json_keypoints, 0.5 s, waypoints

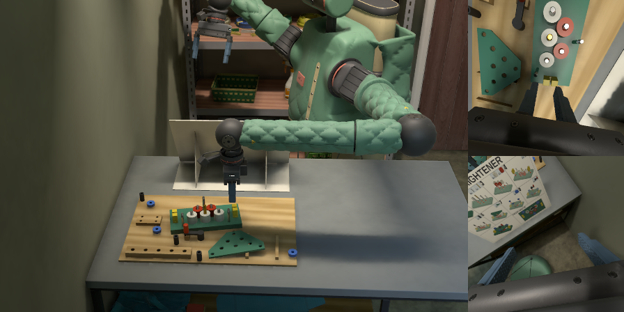R 549 -22 330, 34 27 -90, 64 -77 0, 110. L 711 478 107, 0 0 -100, -43 -90 0, 29. Base. Camera 1322 1781 1140, -36 -77 -53, -90 44 -2
{"right": {"points": [508.3, -54.5, 437.7, 506.9, 28.3, 329.2, 590.3, -71.5, 329.8]}, "left": {"points": [711.0, 478.8, 227.2, 700.9, 456.4, 107.3, 721.8, 500.2, 107.2]}, "base": [0.0, 0.0, 0.000]}

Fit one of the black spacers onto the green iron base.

{"right": {"points": [509.7, -54.1, 437.0, 508.1, 28.7, 328.6, 591.5, -71.0, 329.1]}, "left": {"points": [866.1, 587.1, 187.8, 848.0, 570.3, 67.9, 883.8, 603.0, 67.8]}}
